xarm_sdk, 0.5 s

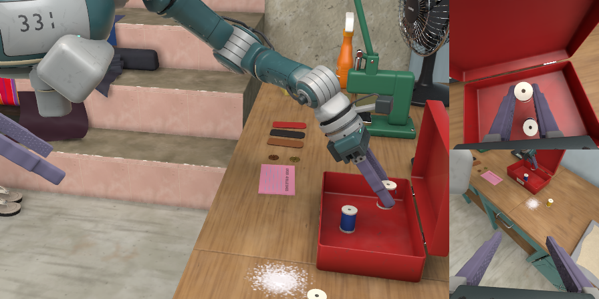R 279 -63 267, 13 68 -72, 99 -12 7, 80. L 393 469 89, 49 36 -80, 60 -80 0, 27. Camera 868 -181 566, -75 49 -46, 55 84 -1
right.set_servo_cartesian([278.9, -62.8, 266.7, 174.7, -43.7, 86.8])
right.set_gripper_position(850)
left.set_servo_cartesian([392.7, 469.2, 89.0, 179.7, -37.1, 36.8])
left.set_gripper_position(284)

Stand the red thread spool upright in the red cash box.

right.set_servo_cartesian([278.7, -62.9, 266.6, 174.8, -43.7, 86.8])
left.set_servo_cartesian([394.7, 477.7, 83.3, 179.7, -37.3, 36.7])
left.set_gripper_position(1)
